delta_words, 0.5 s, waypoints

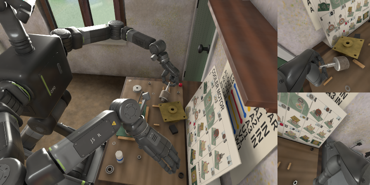R 47 580 281, 0 100 0, 88 0 -47, 96, tips 15 -19 119, 21 113 120, 4 113 121, -12 113 118, -27 105 101. L 149 682 735, -13 95 -27, -91 0 42, 0, tips 17 -35 106, 19 -56 108, 6 -43 64, -10 -41 57, -21 -41 52. Base. Camera 744, -2 70 71, 100 3 0

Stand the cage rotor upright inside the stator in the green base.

R left 1 up 1t500500500i500500499m500500500r500500500l499503498 L left 12 up 28 near 28 tipnear 17 tipleft 7t502485491i503514491m500499499r499497498l500500500 B500500500
